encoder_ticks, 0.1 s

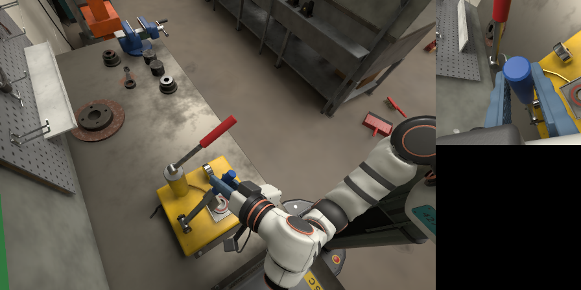R joints 36 -7 94 -69 -99 88, 470 -341 309, 18 -87 -46, -83 12 -55, 26. Torso joints 849. Camera 560 -208 773, -27 -41 -87, -86 52 3
2456,1964,3118,1265,927,3046,26,849

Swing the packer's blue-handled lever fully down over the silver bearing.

2394,1966,3209,1294,893,3156,26,849
